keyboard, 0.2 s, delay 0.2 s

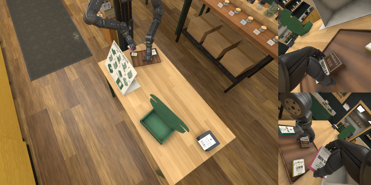R -55 1066 1038, 9 99 -11, 64 -14 -76, 75, tips 13 -3 104, 18 85 105, 3 85 106, -10 85 102, -23 81 90. L 101 1192 1004, 0 100 0, 5 0 100, 73, tips 12 4 104, 18 -82 106, 3 -82 105, -11 -83 102, -23 -81 89. Base. Camera 1219, 1 90 44, 100 -1 0

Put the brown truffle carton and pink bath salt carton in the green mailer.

R> x15
